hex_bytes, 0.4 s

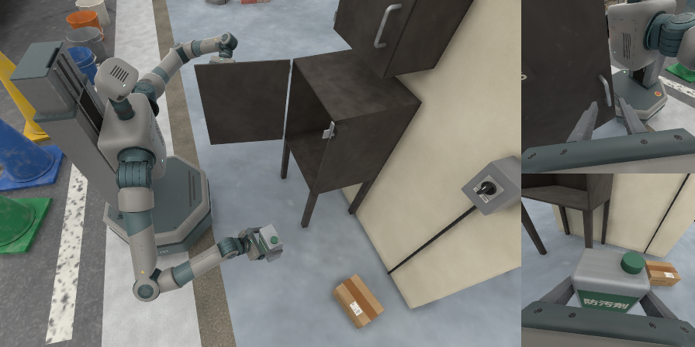R 64 1179 488, 73 58 37, 45 0 -89, 110. L -226 847 1161, -26 57 -78, -95 -1 31, 50. Camera 1522, 0 80 60, 100 -1 0

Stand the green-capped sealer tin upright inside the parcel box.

B6D4DC8D58428057DF3858008008008008008009CD
